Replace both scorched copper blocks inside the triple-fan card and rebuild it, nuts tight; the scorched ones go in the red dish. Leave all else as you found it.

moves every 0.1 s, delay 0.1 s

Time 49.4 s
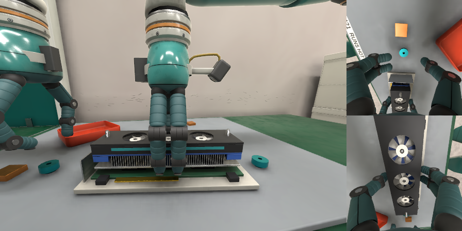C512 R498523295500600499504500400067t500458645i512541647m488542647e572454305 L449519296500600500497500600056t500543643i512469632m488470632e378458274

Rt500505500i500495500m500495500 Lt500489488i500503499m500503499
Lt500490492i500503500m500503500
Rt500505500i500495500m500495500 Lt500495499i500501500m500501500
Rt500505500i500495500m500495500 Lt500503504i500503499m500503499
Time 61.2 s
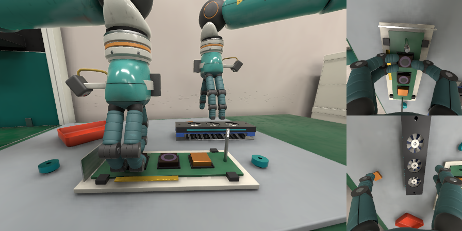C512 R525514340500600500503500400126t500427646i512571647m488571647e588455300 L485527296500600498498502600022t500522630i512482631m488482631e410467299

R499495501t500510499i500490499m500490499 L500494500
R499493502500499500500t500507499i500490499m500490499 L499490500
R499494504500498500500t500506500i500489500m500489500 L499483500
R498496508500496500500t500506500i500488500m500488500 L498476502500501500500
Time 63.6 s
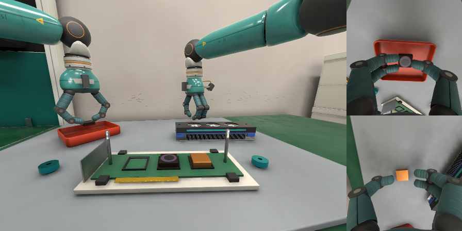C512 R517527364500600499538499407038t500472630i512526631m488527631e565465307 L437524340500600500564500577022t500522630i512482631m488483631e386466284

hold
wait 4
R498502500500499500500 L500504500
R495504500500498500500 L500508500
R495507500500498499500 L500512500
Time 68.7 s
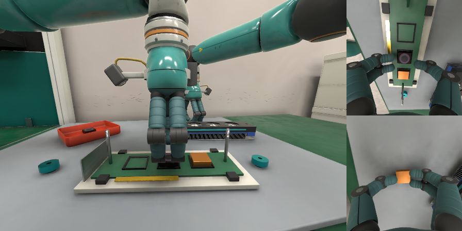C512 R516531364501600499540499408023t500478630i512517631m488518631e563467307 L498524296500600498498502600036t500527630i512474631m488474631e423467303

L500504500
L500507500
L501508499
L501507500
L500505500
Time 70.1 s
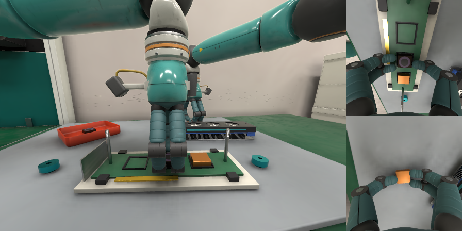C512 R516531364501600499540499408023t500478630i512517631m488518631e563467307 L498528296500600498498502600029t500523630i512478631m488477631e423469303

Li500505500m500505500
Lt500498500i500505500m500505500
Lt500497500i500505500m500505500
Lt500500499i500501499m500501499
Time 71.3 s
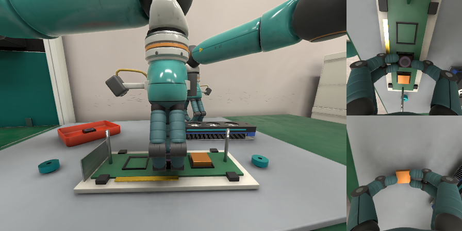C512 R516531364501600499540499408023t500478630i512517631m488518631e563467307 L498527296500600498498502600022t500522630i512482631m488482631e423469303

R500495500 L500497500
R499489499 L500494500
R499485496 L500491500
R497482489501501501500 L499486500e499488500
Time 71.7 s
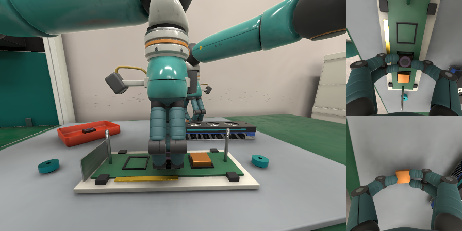C512 R515529364501600499540499408023t500478630i512517631m488518631e563466307 L498526296500600498498502600022t500522630i512482631m488482631e423468303

R495481481501503501500 L498480501500501500500
R494484474500504500500 L492476505501504500500
R492487469500505500500 L485476511501506500500
R489491462500506500500 L477482515501508501500
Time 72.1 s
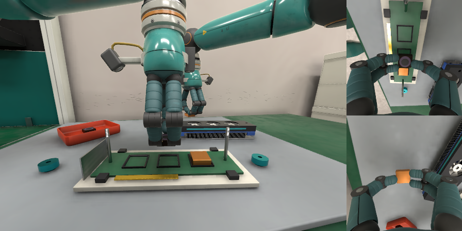C512 R514521357500600500536500407023t500478630i512517631m488517631e569461307 L496518297501600499500501600022t500522630i512482631m488482631e421462303

R487493456499507500500e514490496 L472487519501510501500
R487495452499507500500e512490496 L465494523501513500500
R487496452499507500500e508491497 L460500527500516500500
R487498452499507500500e505495498 L457505529500517500500
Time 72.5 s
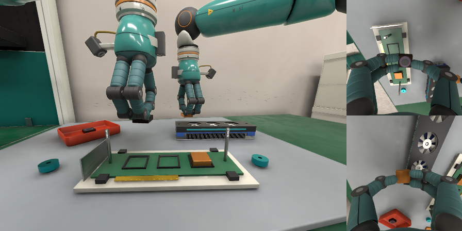C512 R509518338500600500527500404023t500478630i512517631m488517631e576458305 L484512306500600500516500599022t500522630i512482631m488482631e409460299

R487499452499508500500e502496499 L457507529500516500500
R487501452499508501500 L458508529501516501500
R488503454499507500500 L458510529501516501500
R489503462499506500500 L460510527500516501500
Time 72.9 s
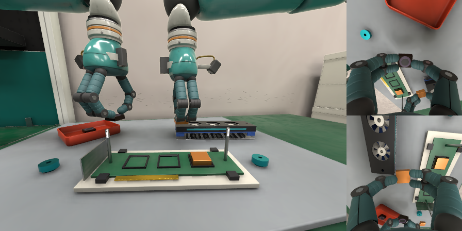C512 R503517316500600500516500401023t500478630i512517631m488517631e577455304 L465515319500600500540500592022t500522630i512482631m488482631e396462292

R491504469499505500500 L463510525500515500500
R494505476499504500500 L468510522501513500500
R495506480500503500500 L474510518501510501500
R495510483500502500500 L483510512500507501500
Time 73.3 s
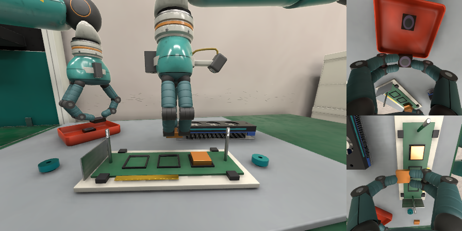C512 R500519302500600499508499400023t500478630i512517631m488517631e574455305 L449519330500600500559500581022t500522630i512482631m488482631e388464286

R496512486499502500500 L491509506500504500500
R498512491 L497505502
R499511496 L499502500
R500507499 L500501500
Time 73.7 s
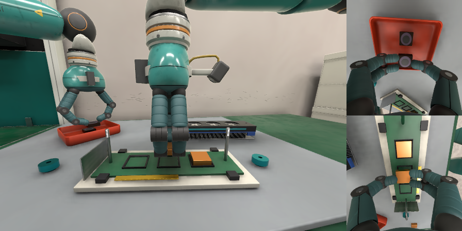C512 R498523296500600499505499400023t500478630i512517631m488517631e572457306 L444523333500600500564500577022t500522630i512482631m488482631e387466285

R500503501
R500501501
hold
hold
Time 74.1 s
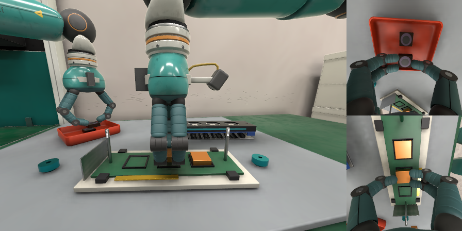C512 R498526295500600499505499400023t500478630i512517631m488517631e572459306 L444523333500600500564500577022t500522630i512482631m488482631e387466285

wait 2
R500500499501501500500 L500504500
R500501498501502501500 L500508500
R500502498 L500512500
R500502499 L500513500
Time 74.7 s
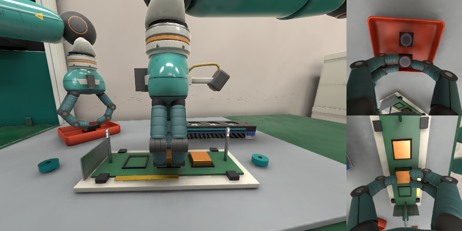C512 R498526295500600500504500400023t500478630i512517631m488517631e572459306 L444525333500600500564500577022t500522630i512482631m488482631e387467285

R500502500 L500510500
R500502500 L500506500
R500502500 L500503500
hold
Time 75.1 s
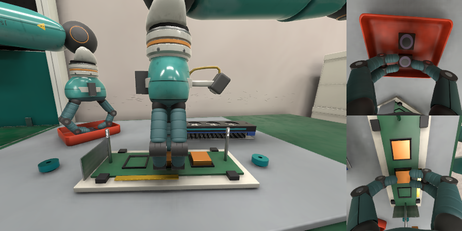C512 R498527295499600499503499400023t500478630i512517631m488517631e572459306 L444529333500600500564500577022t500522630i512482631m488482631e387469285

hold
R500499500 L500501500t500495498i500504499m500504499
R500498500 Lt500498499i500501499m500501499
R499498500 Lt500501500i500499500m500499500
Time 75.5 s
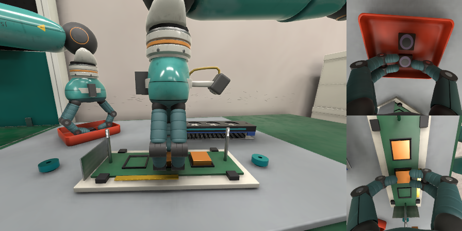C512 R498527295499600499503499400023t500478630i512517631m488517631e572460306 L444530333500600500564500577022t500522630i512482631m488482631e387469285

L500500500t500502500i500498500m500498500
R499500499 L500495500t500504500i500496500m500496500
R500501499 L499489498500499500500t500506500i500493500m500493500
R500502500 L497485490500495500500i500493500m500493500e494488494
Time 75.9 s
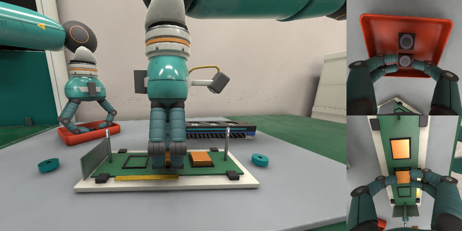C512 R497526295499600499503499400023t500478630i512517631m488517631e572459306 L444528333500600500564500577027t500524630i512480631m488480631e387469285

L496484481500490500500
L493486471500485500500
L491490463499481500500
L489494458499478500500
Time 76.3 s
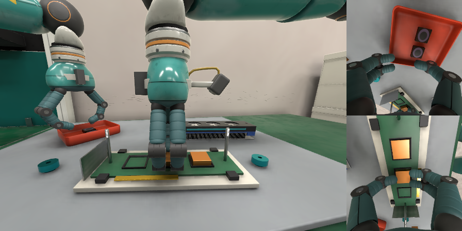C512 R498527295499600499503499400023t500478630i512517631m488517631e572460306 L441522323500600500549500587037t500528630i512474631m488474631e382464280

L489496456499476500500t500499500
L489500455499476500500
L490503458499477500500
L492507465499481500500
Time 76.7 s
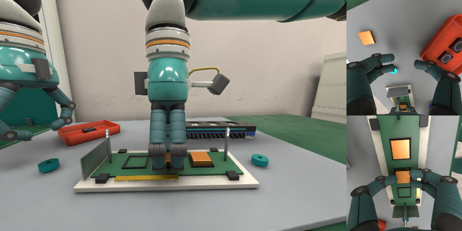C512 R498527295499600499503499400023t500478630i512517631m488517631e572460306 L437521304500600500516501599036t500528630i512474631m488474631e373460268

L494510473499486500500
L496511484499491500500
L498510494
L499507499
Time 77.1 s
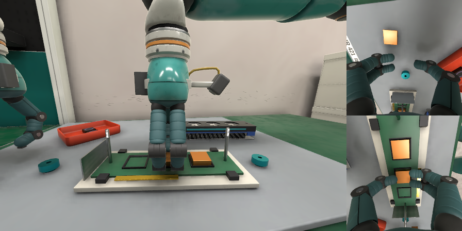C512 R498527295499600499503499400023t500478630i512517631m488517631e572460306 L434525294500600499497501600036t500527630i512474631m488474631e369458260

L500503500
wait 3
Ri500494496
hold
hold
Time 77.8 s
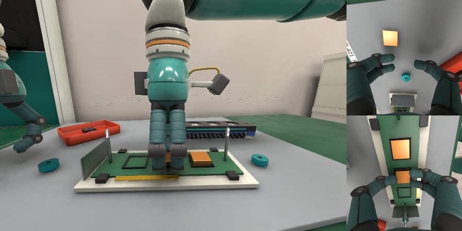C512 R498527295499600499503499400023t500478630i512517631m488517631e572460306 L434526294500600498497502600036t500527630i512474631m488474631e369459260

Rt500503499i500497499m500498500 L500496500
Rt500501500i500500501m500500501 L498491499501500500500
Rt500498500i500502500m500502500 L491490493
R500499500t500497500i500503500m500503500 L484492487500501500500
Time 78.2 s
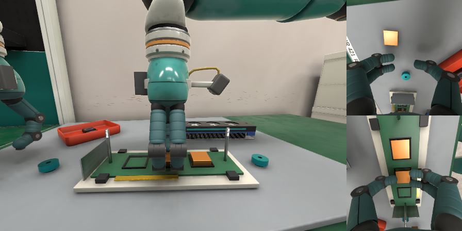C512 R498527295499600499503499400023t500478630i512517631m488517631e572460306 L434524294500600499497501600036t500527630i512474631m488474631e368458259

R501495501t500495500i500505500m500505500 L479499484
R503490503t500495500i500508500m500508500 L478506483499502500500
R509487511 L486509488
R515486520501500500500t500498499e517490495 L495509495
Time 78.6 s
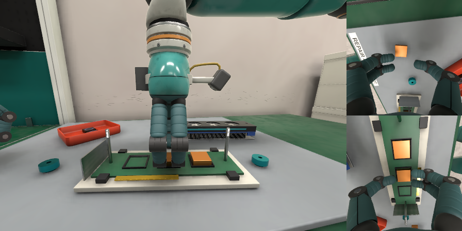C512 R498525295499600499503499400031t500474630i512522631m488522631e573458306 L426524287500600499499501600036t500527630i512474631m488474631e365452247

R522487528e522490493 L499506500
R527488533
R530489537 L500501500
R530489539500501500500
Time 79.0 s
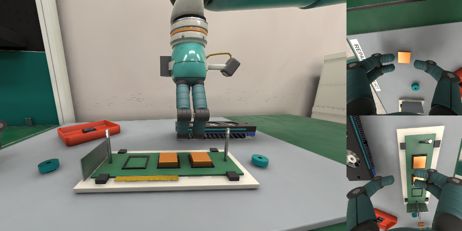C512 R507519307499600500503500400038t500472629i512526631m488526631e582455303 L424526286500600498500502600036t500527630i512474631m488474631e364452245

R530490539
R530492537
R527494533500500499500
R522497527
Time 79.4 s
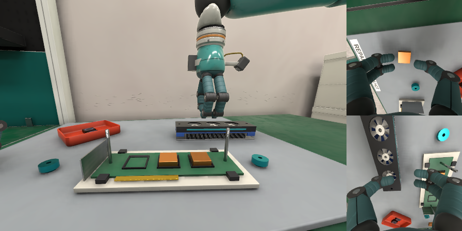C512 R520515324499600500503500400038t500472629i512526631m488526631e591455299 L424526286500600498499502600036t500527630i512474631m488474631e364452245

R513502518
R507506509
R502505503
R500502501
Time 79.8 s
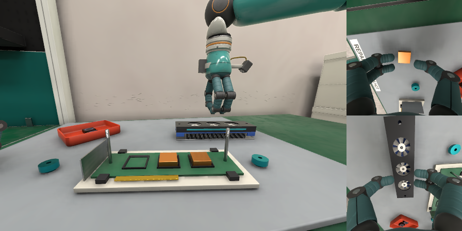C512 R527515332500600500503500400038t500472629i512526631m488526631e594456298 L424526286500600498499502600036t500527630i512474631m488474631e364452245

hold
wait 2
Rt500495506i500506505m500506505
Rt500482515i500520514m500520514
Rt500465517i500537516m500537516
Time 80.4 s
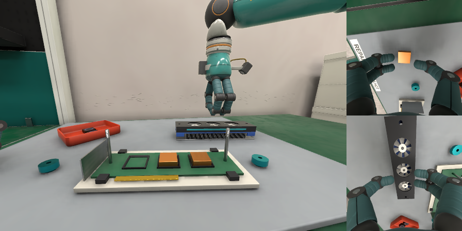C512 R527516333500600500503500400040t500471630i512527632m488527632e594456298 L424526286500600498499502600036t500527630i512474631m488474631e364452245

Rt500463511i500541510m500541510
Rm500528503
Rt500484498i500514499m500514499
hold
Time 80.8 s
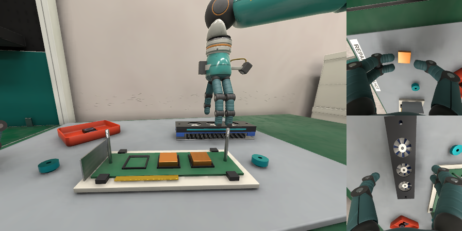C512 R527516332500600500503500400120t500433647i512570647m488570647e594456298 L424526286500600498499502600036t500527630i512474631m488474631e364452245

Rt500495499
Rt500498500 L500501500
L500505500
L500508499
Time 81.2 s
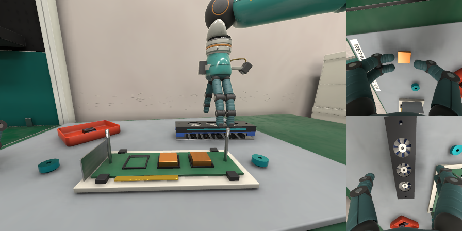C512 R527516332500600500503500400126t500425645i512574646m488574646e594456298 L424527286500600498499502600036t500527630i512474631m488474631e364452245

L500509499
L500508499
L501506500
L500503500500499499500
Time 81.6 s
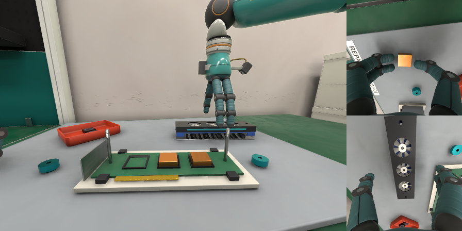C512 R527516332500600500503500400126t500425646i512574646m488574646e594456298 L424530286500600498499502600036t500527630i512474631m488474631e364453246

hold
L500500500500500500500
hold
hold
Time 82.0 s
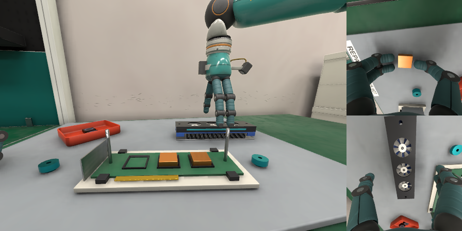C512 R527516332500600500503500400126t500425646i512574646m488574646e594456298 L424531286501600498499502600036t500527630i512474631m488474631e364454246

R501501500t500504500i500495500m500496500 Lt500496500i500505500m500505500
R501503500t500512500i500487500m500488500 Lt500495500
R500505500m500488500 Li500505500m500505500
R500507500t500510500i500489500m500489500 Lt500497500i500505500m500505500
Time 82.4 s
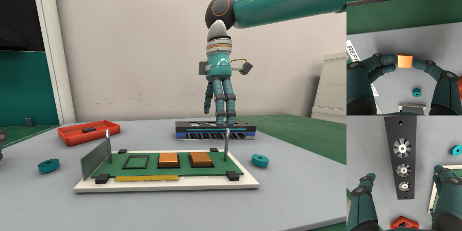C512 R527516333500600500503500400123t500429646i512568647m488569647e594456298 L424531286501600498499502600031t500525630i512477631m488477631e364454246

R500508500t500507500i500489500m500489500 Lt500498500i500505500m500505500
R500509500t500506500i500488500m500489500 Lt500498500i500505500m500505500
R500509500t500506500i500488500m500489500 Lt500501499i500501499m500501499
R500508500t500506500i500488500m500489500 Lt500499498i500502498m500501498
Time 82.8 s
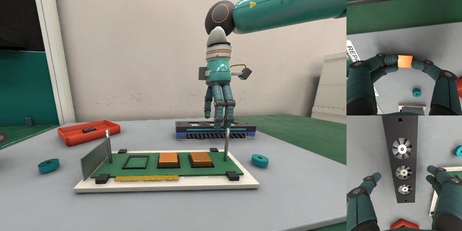C512 R527520333500600500503500400097t500441646i512554647m488555647e594458298 L424531286501600498499502600024t500522630i512481631m488481631e364454246

R500508501t500507500i500495500m500490500 Lt500498498i500502498m500502498
R500508501t500508500i500495500m500495500
R500509500t500509500m500496500 Lt500497500i500503500m500503500
R500508500t500506500i500499500m500500499
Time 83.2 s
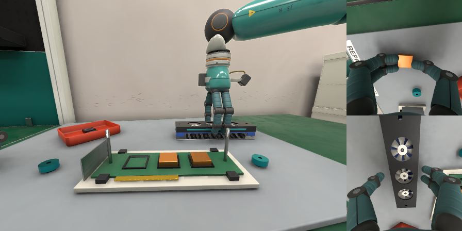C512 R527524333500600500503500400079t500448646i512545647m488544647e594460299 L424531286501600498499502600023t500522629i512482630m488482630e364454246

R500508500t500500499i500496500m500496500e500500500 Lt500497499
R500507500t500500499i500499500m500499500 Lt500496498i500504499m500504499
R500505500t500503499 Lt500495497i500505498m500505498
R499503500t500503500i500498500m500499500 Lt500494497
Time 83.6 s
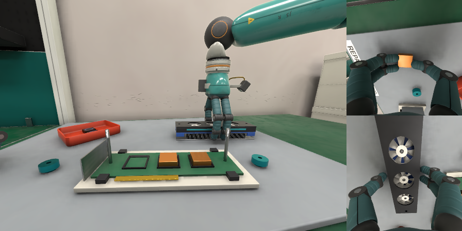C512 R527527333500600500503500400072t500452645i512542647m488541647e594460299 L424531286500600498499502600023t500522629i512482631m488482630e364454246

R499502501t500506500i500496500m500496500
R500501501t500502500i500501500m500501500
Rm500501500
Ri500502500
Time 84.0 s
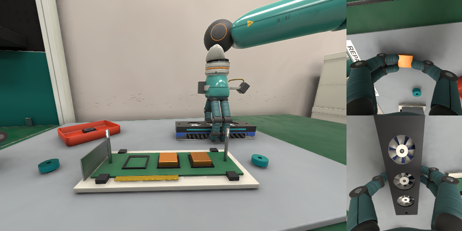C512 R527528333500600500503500400066t500457645i512540647m488540647e593461299 L424531286501600498499502600022t500522629i512482630m488482630e364454246

Ri500501500
hold
Rt500504500i500496500m500496500
Rt500505500i500495500m500495500
Rt500505500
Rt500505500i500495500m500495500
Rt500505500i500495500m500495500
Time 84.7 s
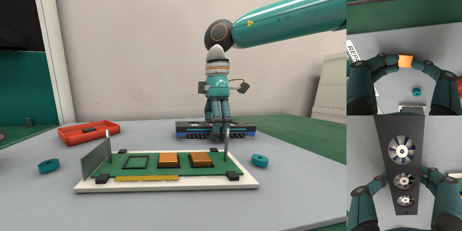C512 R527528333500600500503500400060t500461645i512538647m488538647e594461299 L424531286500600498499502600022t500522629i512482630m488482630e364454246

Rt500505500i500495500m500495500
Rt500505500i500495500m500495500
Rt500500501i500499500m500500499
R500500500t500505499i500496499m500496499
Rt500511497i500491498m500491498
Rt500517496i500488498m500487498
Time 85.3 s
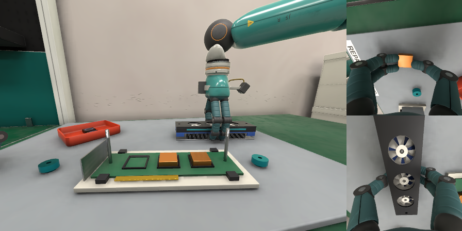C512 R527528333500600500503500400050t500466645i512533647m488533646e594461299 L424531286500600498499502600022t500522629i512482630m488482630e364454246

Ri500488498
Ri500487498m500487498
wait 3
L500498500
L500495500
L503490500
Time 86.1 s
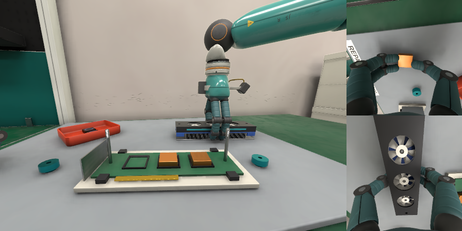C512 R527528333500600500503500400049t500467645i512532647m488533646e594461299 L424530286500600498499502600022t500522629i512483631m488482630e364453246

L508486501501500500500
L516483503
L524482504e508503525
L533482506500499500500
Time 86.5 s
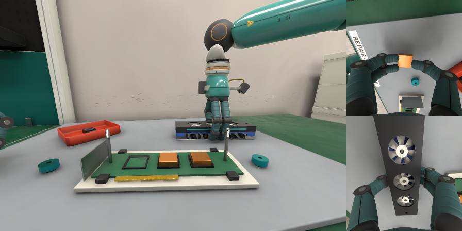C512 R527528333500600500503500400049t500467645i512532647m488532646e594461299 L429524287500600499499501600022t500522629i512483631m488482630e365453248

L540481508
L544480509
L547480509
L548482508499499500500e538501550
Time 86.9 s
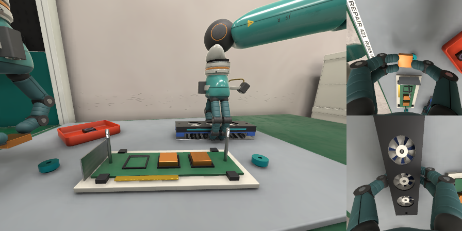C512 R527528333500600500503500400049t500467645i512532647m488533646e594461299 L447515290500600499498501600022t500522629i512483631m488482630e373457267

L548483509e541498545
L549487509e545498541
L548492509500499499500e544498534
L539500507
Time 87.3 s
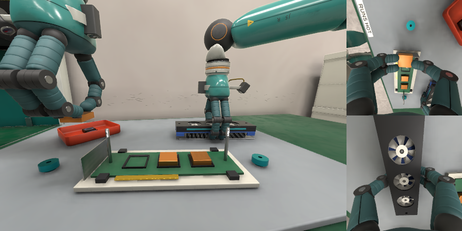C512 R527528333500600500503500400049t500467645i512532647m488532646e594461299 L469508294500600498497502600022t500522629i512483631m488482630e392456288

L530505505
L522511503
L516514503
L511517502
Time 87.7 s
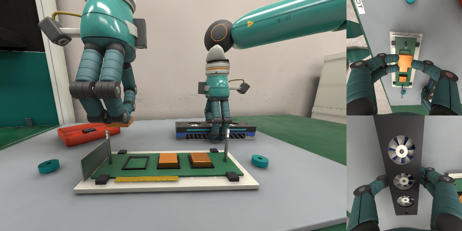C512 R527528333500600500503500400049t500466645i512532647m488532646e594461299 L481512296500600498496502600022t500522629i512483631m488482630e406458297

L508519502
L506521501
L504521501
L501517500
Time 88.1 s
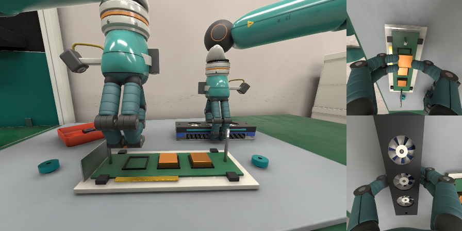C512 R527528333500600500503500400049t500466645i512532647m488532646e594461299 L485521296500600498496502600022t500522629i512483631m488482630e409464299

L500512500
L500507500
L500503500
hold
